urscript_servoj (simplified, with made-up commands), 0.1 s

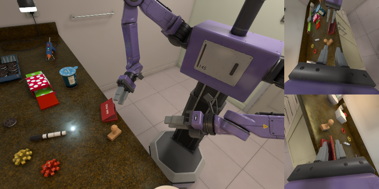R joints 140 37 -21 137 146 -75 -55, 446 -298 989, 87 33 -37, 47 -33 82, 26. L joints 115 45 54 122 -42 -11 76, 452 -18 1080, 20 -83 -52, -52 36 -78, 26. Torso joints 825. Camera 808 93 1525, -60 -43 -68, -64 76 9
right: servoj([2.4376, 0.6458, -0.3654, 2.3854, 2.5537, -1.3020, -0.9638])
right: rq_move(185)
left: servoj([2.0149, 0.7832, 0.9406, 2.1273, -0.7398, -0.1926, 1.3332])
left: rq_move(184)
set_torso([0.825])

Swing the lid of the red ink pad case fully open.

right: servoj([2.4289, 0.6488, -0.3602, 2.3754, 2.5511, -1.2997, -0.9617])
left: servoj([2.0128, 0.7841, 0.9413, 2.1263, -0.7428, -0.1937, 1.3349])
